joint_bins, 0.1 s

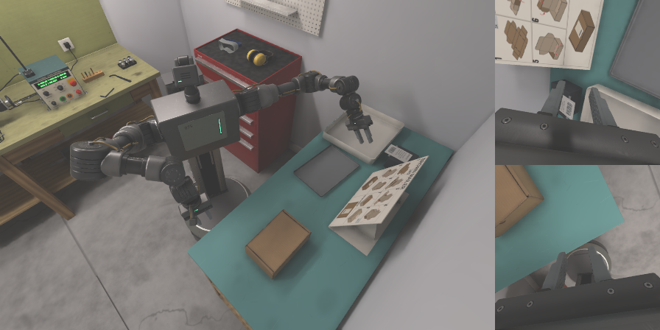R joints 129 24 -119 114 -56 22 1, 499 -140 192, 11 14 -98, 1 -99 -14, 35. L joints 125 100 -101 98 -72 -12 -172, 443 712 182, 66 18 -73, -71 -18 -68, 40. Torso joints 659. Base. Camera 987 -145 1098, -57 23 -79, 42 91 -3

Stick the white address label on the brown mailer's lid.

128 128 128 128 128 128 128 81 98 128 149 126 137 133 128 94 128 128 128 128
